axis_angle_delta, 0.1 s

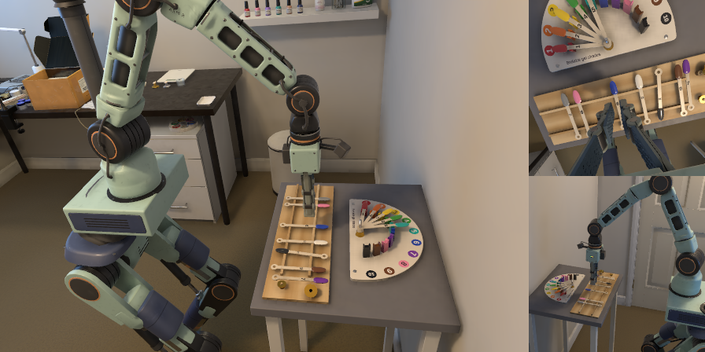R 473 -11 80, 1 0 -100, 2 -100 0, 14. Base. Camera 549 -745 648, -20 82 -54, 98 17 -10

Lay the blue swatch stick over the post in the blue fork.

position: -1.5 0.1 -2.2; rotation: -0.27 0.69 -0.67 1.2
base: 0.0 0.0 0.0
